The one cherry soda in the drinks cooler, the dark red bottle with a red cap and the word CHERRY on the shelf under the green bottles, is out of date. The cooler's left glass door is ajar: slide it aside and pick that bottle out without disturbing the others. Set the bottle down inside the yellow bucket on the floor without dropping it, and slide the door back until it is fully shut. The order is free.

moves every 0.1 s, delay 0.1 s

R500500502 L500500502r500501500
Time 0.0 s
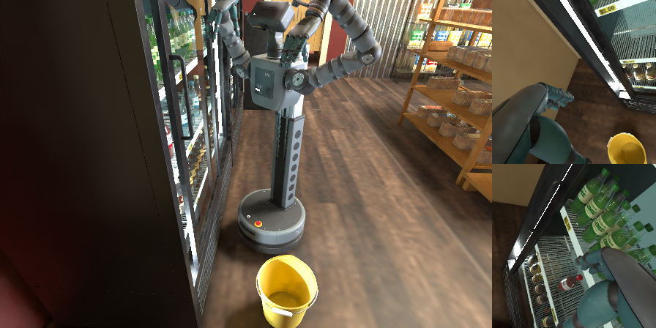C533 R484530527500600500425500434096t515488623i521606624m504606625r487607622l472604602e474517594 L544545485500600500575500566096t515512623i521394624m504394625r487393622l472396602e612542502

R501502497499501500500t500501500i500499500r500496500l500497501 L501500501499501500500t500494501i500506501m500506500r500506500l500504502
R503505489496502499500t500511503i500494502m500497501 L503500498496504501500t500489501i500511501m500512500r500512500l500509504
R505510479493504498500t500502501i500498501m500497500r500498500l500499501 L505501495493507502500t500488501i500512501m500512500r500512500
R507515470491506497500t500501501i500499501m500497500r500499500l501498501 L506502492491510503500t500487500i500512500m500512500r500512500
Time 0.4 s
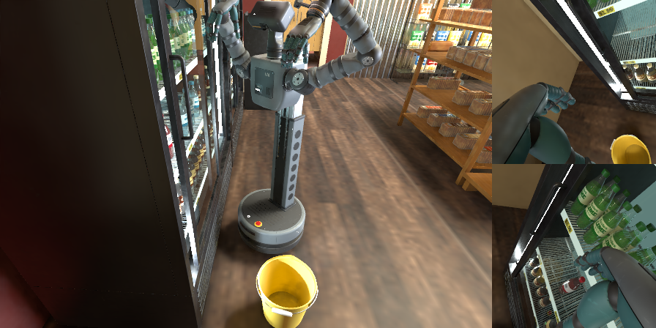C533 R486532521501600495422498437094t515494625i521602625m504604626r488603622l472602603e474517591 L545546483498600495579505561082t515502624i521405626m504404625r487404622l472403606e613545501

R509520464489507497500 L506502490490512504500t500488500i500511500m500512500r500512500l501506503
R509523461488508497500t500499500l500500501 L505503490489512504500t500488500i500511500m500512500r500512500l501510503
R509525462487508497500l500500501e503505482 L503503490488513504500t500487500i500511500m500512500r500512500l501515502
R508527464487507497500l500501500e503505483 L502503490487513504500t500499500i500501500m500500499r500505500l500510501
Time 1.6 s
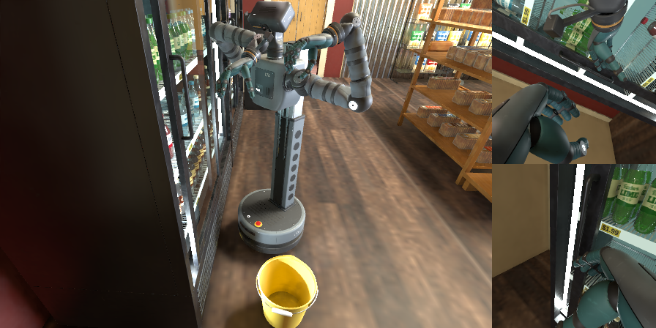C533 R497575473505581442407483467096t515491624i521602625m504603626r488602622l472602604e473536560 L542550465463581455592539495026t516470623i521431624m504426625r488425622l473423609e602580480

R506547480487504499500e495551467 L486504490488512505500t499511502
R506549482487503499500e497555472 L484505490488512504500
R505550484487502499500e500560476 L482505491488511504500
R504550486488502500500e502563482 L481505491489511505500
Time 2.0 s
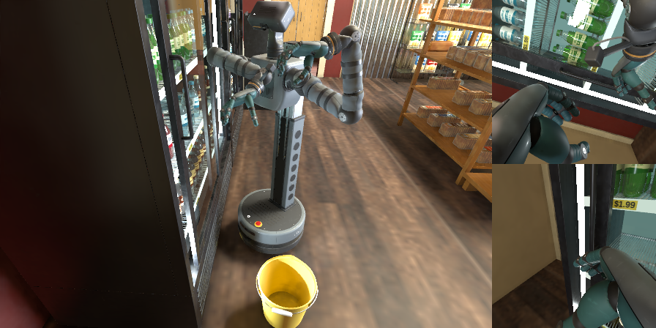C533 R499597463504568427405479475096t515491624i521602625m504603626r488602622l472602604e472560548 L535552459449569449586542471040t515481624i521426625m504425625r488425622l473423609e595589477

R503551489488502500500e505565487 L479504491489512505500
R502552491487503499500e509566494 L477505491488512505500
R500550494487503499500e510564501 L474505493487512505500e479514496
R498547497487503498500e511560507 L471505494487512505500e479514497
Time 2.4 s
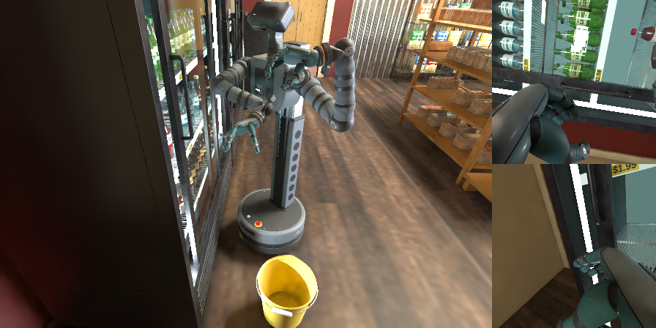C533 R500619458501554416404477483096t515491624i521602625m504603626r488602622l472602604e475589545 L524554455435556448576540449040t515481625i521426625m504425625r488425622l473423609e588596475

R494543500488503497500e511554512 L469504495487512505500e480511497
R492539504488503497500e511547515 L468504497486512504500
R490534508488503497500e509541518 L465504499486512505500
R488529511488503496500e508539521 L463504500486511505500
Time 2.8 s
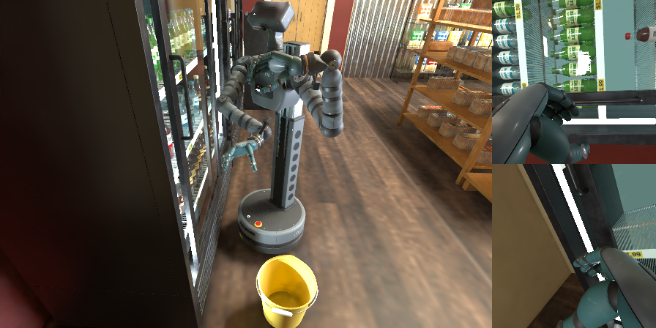C533 R497636459500538407403479492096t515491624i521602625m504603626r488602622l472602604e479610552 L508556452422541452561532428040t515481625i521426625m504425625r488425622l473423609e578600474

R485524515489504495500e508541528 L461504501486511504500
R483520519489504494500e511545537 L460503503486511504500
R480515524489504494500e515545544 L457503505485511505500
R477510528489504493500e521541548 L455503507485511505500
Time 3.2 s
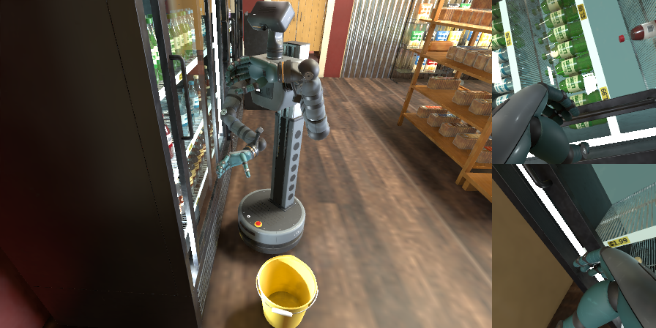C533 R489645466497522403401487500096t515491624i521602625m504603626r488602622l472602604e483629568 L489557453413526459546518413040t515481625i521426625m504425625r488425622l473423609e565601473

R476505530490504493500e524533547 L456502508486510504500
R476502530491504494500e527525543 L459502509487508503500
R480499525493503495500e524517533 L467502508490506503500
R485497519495502496500e516509521 L478501506493504502500
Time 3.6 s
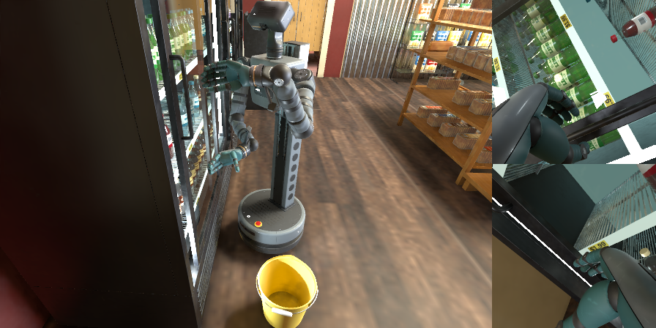C533 R479646478493511401400498506096t515491624i521602625m504603626r488602622l472602604e493641587 L471558456407514467534503406040t515481625i521426625m504425625r488425622l473423609e552600473

R492497511496502498500e508504510 L488500504496503501500
R497498505e503501502
L500500502
R501499501500500500500
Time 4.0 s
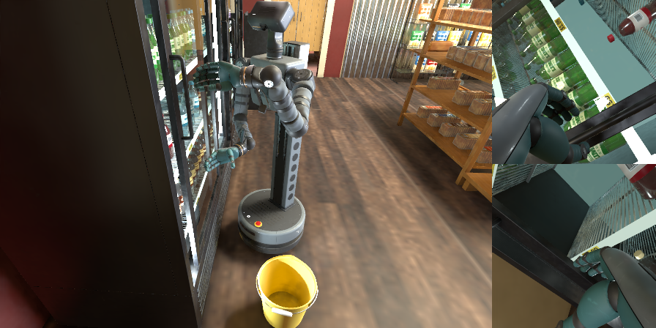C533 R477646480492508401400500508096t515491624i521602625m504603626r488602622l472602604e496642591 L468558457406512469531500405040t515481625i521426625m504425625r488425622l473423609e550599474

hold
R500499501
hold
hold
R500498502 L501499503
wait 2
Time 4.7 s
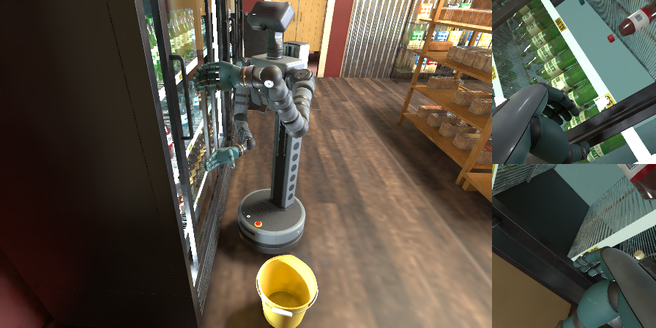C533 R477645480492508401400500508096t515491624i521602625m504603626r488602622l472602604e496642591 L468558457406513469531500405040t515481625i521426625m504425625r488425622l473423609e550599474

hold
L494500500
L487501497
L481502495
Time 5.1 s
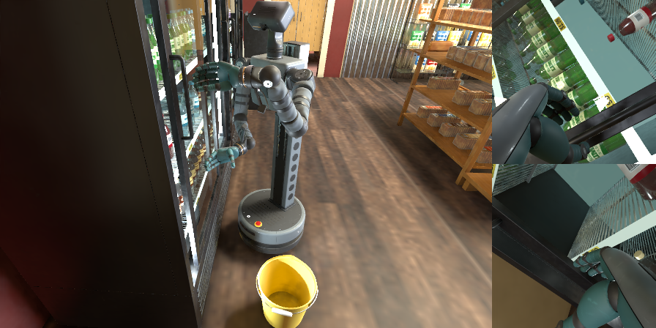C533 R477645481492508401400500508096t515491624i521602625m504603626r488602622l472602604e496642591 L465558456406513469531500405040t515481625i521426625m504425625r488425622l473423609e548598474

L480502494t500496500i500502500m500502500r500503500l500502500
L483501496t500494500i500504500m500504500r500505500l500505500
R501499501 L488500498r500505500
L494500499i500504501m500504501l500504500
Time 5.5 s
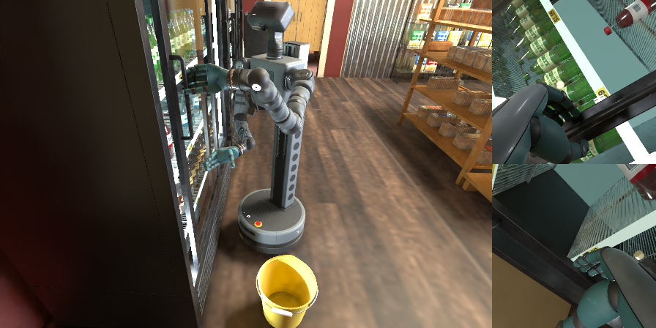C533 R477645480492508401400500508096t515491624i521602625m504603626r488602622l472602604e496642591 L458559453406513469531500405032t515476625i521429625m504429625r488430622l473427609e543595474

Lt500496499i500501500m500501500
Lt501486496i500506498m500503499
Lt500498500i500504500m500504500r500503500l500503500
Lt500499501r500505500l500505500
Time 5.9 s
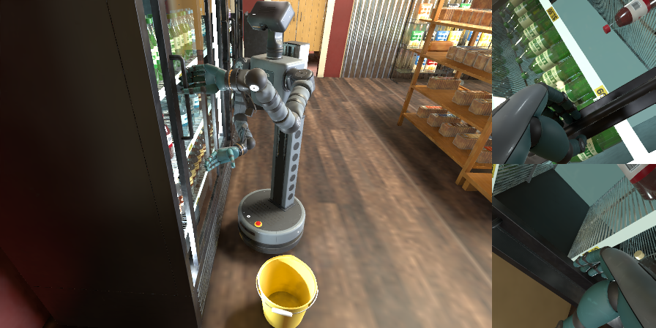C533 R477645480492508401400500508096t515491624i521602625m504603626r488602622l472602604e496642591 L457559453406513469531500405018t516467622i521434624m504432625r488431622l473429609e543595475

Lt499502502i500502501m500504501r500505500l500505500
Lt500498501i500505500m500505500r500505500l500505500
Lt500497500m500505500r500504500l500504500
Lt501491498i500505499m500503499
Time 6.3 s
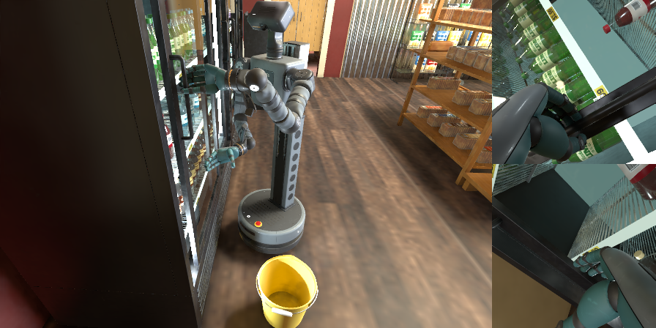C533 R477645480492508401400500508096t515491624i521602625m504603626r488602622l472602604e496642591 L457559453406513469531500405015t515468625i521438625m504438625r488438622l472436609e543595475

L501499503t500498500i500502500m500502500r500502500l500502500
L501499510t500497500i500504500m500505500r500505500l500505500
L502499519500501500500t499503500r500505500l500505500
L502499531500503500500i500505500m500505500r500505500l500505500
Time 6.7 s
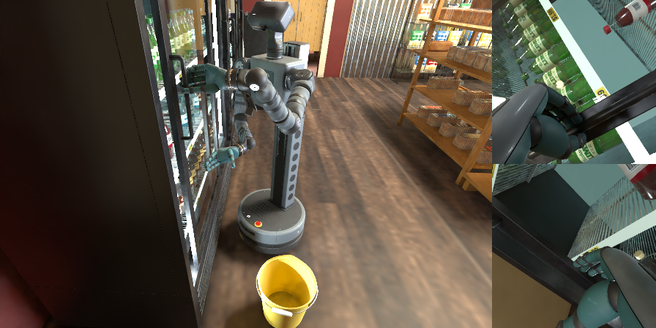C533 R477645480492508401400500508096t515491624i521602625m504603626r488602622l472602604e496642591 L458559455406513469532500405015t514472626i521443625m504442625r488443622l472441609e543597475

L503499544500504500500t501495499i500505500m500505500r500505500l500506500
L505498555500505500500i500505500m500505500r500505500
L506498561499505500500t502479497i500503499m500501499r500505500l501505500
L505498563499505500500t504463491i499508496m500503497
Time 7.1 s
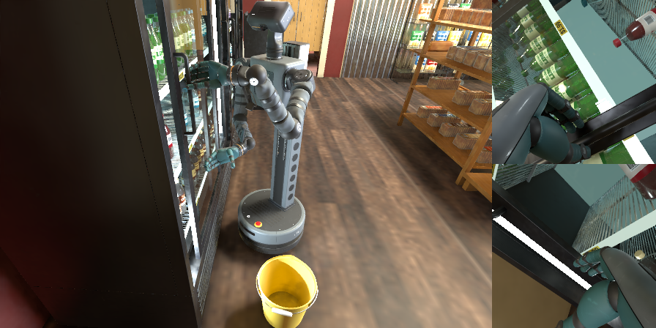C533 R477645480492508401400500508096t515491624i521602625m504603626r488602622l472602604e496642591 L459559474404512473527500404021t514484627i521448625m504448625r488448622l472447609e544603477

L505499562500506500500t505452483i499513493m500506496
L504499561501506500500t505452480i499514493m500507496
L503500559500505500500t504460482i499516492m500506497r501506497
L503500557500505500500t504462484i499518491m501507497r501508496l500502499
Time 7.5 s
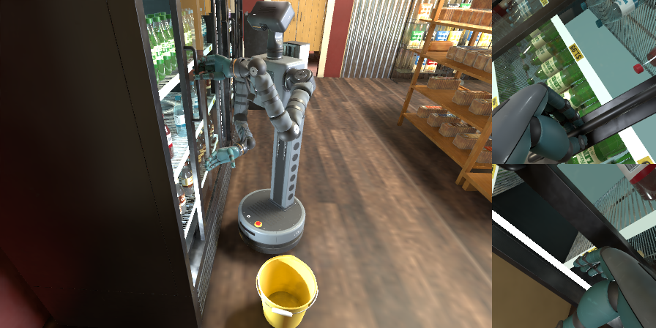C533 R477645481492508401400500508096t515491624i521602625m504603626r488602622l472602604e496642591 L460559499403512479521500402006t515470625i520449624m504449623r487449622l473448609e542605479

L503500557500506500500
L503499559500506500500t504462483r501506497
L503499561501505500500t504461483r502506497
L503500561501506500500e475499514
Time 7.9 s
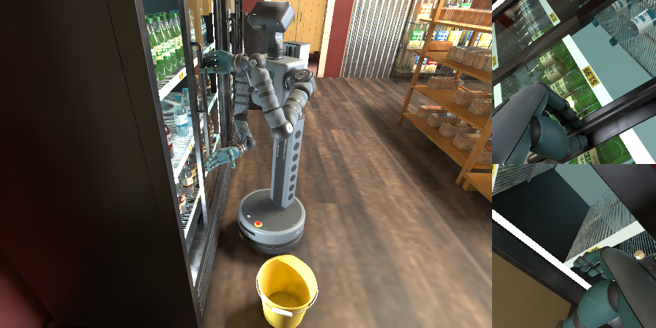C533 R477645480492508401400500508096t515491624i521602625m504603626r488602622l472602604e496642591 L462559522402513485515500401006t515471625i519450624m505450623r487450622l473450609e535604482

L503500561500506500500e472498517
L502499559500506500500e475490513
L502499557500506501500e482481505
L502500551501505501500e487475501
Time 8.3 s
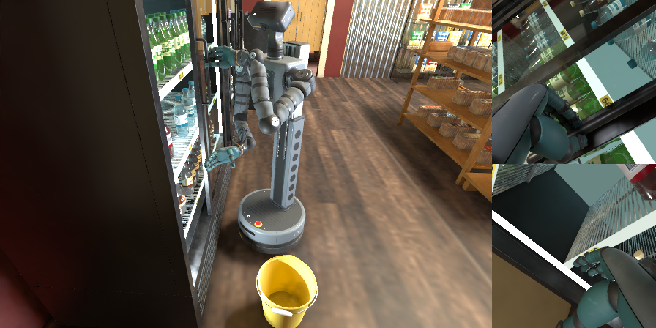C533 R477645481492508401400500508096t515491624i521602625m504603626r488602622l472602604e496642591 L463559546401512492508499400006t515471625i519450624m505450623r488451622l473450609e524599486

L501500543501504500500e489475500
L500500531e492480500
L499500521501503500500e497485499
L499500511e500492499
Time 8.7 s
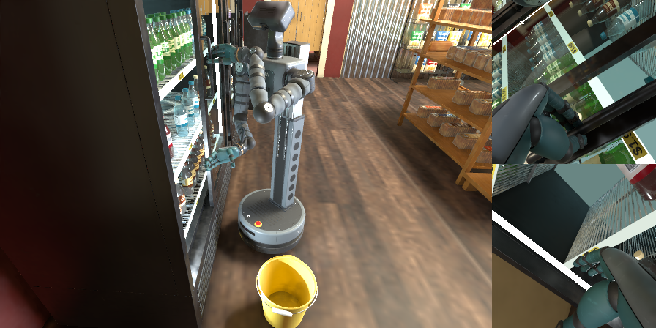C533 R477645481492508401400500508096t515491624i521602625m504603626r488602622l472602604e496642591 L464559559401512496504500400005t515470625i519450624m505450623r488451622l473449609e520589486

hold
Lt504463484i500518490m500507496
hold
R499499503 L498500502500500500500
R494498508500503500500
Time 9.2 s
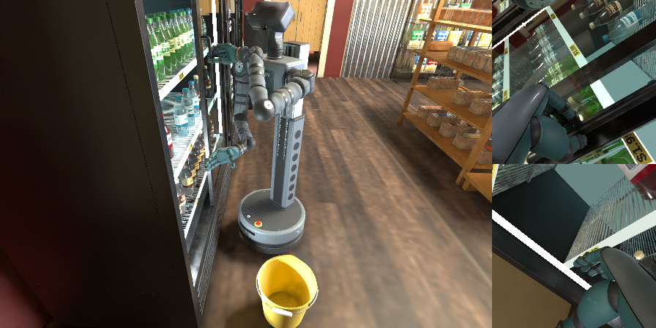C533 R477645480492508401400500508096t515491624i521602625m504603626r488602622l472602604e495642591 L464559560401512497503500400005t515470625i520450624m504450623r488450622l473449609e520588486

R487496515500508500500
R480494524499513500500
R474492531499516500500
R471492533500518500500
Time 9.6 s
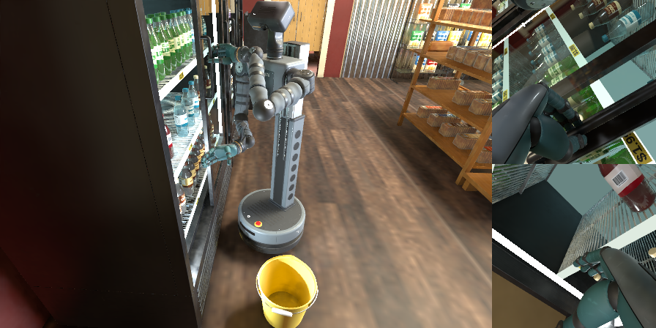C533 R469643488478508403402500522096t515491624i521602625m504603626r488602622l472602604e497643595 L464559560401512497503499400005t515470625i520450624m504450623r488450622l473449609e520588486

R470491533499519500500
R469491533499519500500
R469491533499519501500e500500503
R470492533499519501500e498500501
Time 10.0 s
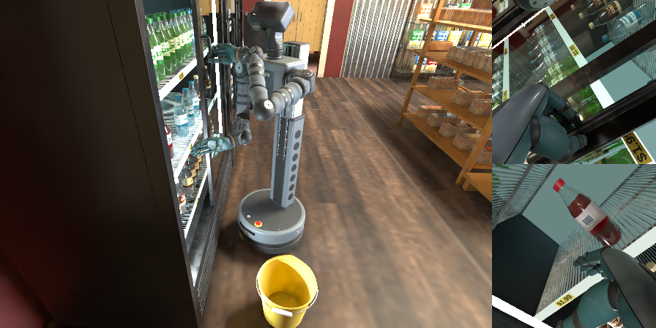C533 R455640503452508413413500548096t515491624i521602625m504603626r488602622l472602604e499644597 L464559560401512497503499400005t515470625i520450624m504450623r488450622l473449609e520588486

R470491533499519500500
R469491533500519500500
R469491533500519500500
R471491531499518500500
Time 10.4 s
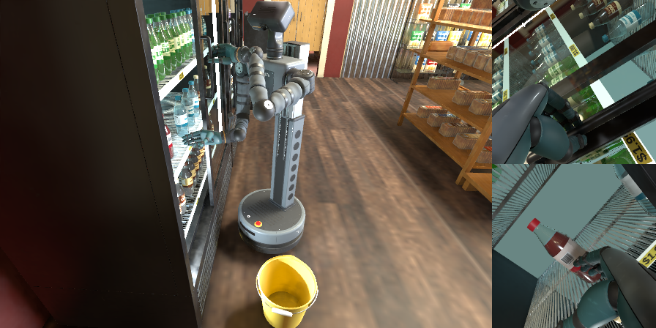C533 R440636518429507430430499571096t515491624i521602625m504603626r488602622l472602604e499644597 L464559560401512497503499400005t515470625i520450624m504450623r488450622l473449609e520588486

R473492529499517500500
R479494523500513500500
R486496515500508500500 Lt504464485i499519490r500505497l501501500
R493498508499504500500
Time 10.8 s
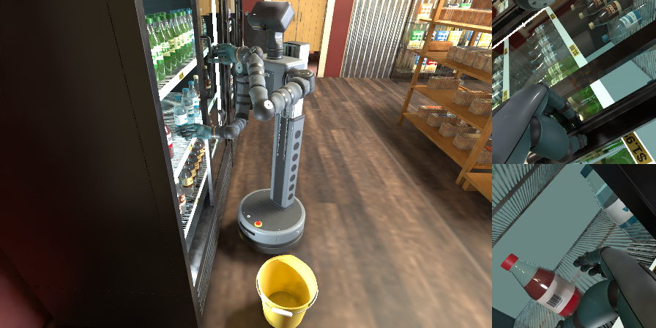C533 R429633529415507447447500585096t515491624i521602625m504603626r488602622l472602604e497643595 L464559560401512497503499400005t515470625i520450624m504450623r488450622l473449609e520588486

hold
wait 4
R500500502
hold
Lt503464485i499520489m501508495
